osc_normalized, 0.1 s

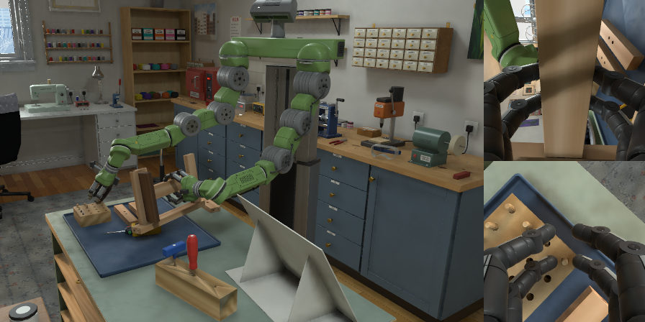R 632 -501 75, 20 -46 -87, -91 -41 0, 15, tips 19 -16 147, 18 15 146, -18 16 146, -18 -16 146. L 560 -133 187, -6 -98 -16, -1 16 -99, 42, tips 18 31 144, 18 -27 144, -18 -28 145, -18 31 145. Base. Camera 1688 1002 747, -78 -56 -28, -58 81 2

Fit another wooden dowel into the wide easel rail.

[0.000, 0.000, 0.000, 0.000, 0.000, 0.000, 0.89, 0.000, 0.010, 0.000, 0.000, -0.009, 0.000, 0.000, -0.009, 0.000, 0.000, 0.009, 0.000, 0.000, 0.000, 0.000, 0.000, 0.000, 0.000, 0.56, 0.000, 0.000, 0.000, 0.000, 0.000, 0.000, 0.000, 0.000, 0.000, 0.000, 0.000, 0.000, 0.000, 0.000, 0.000]
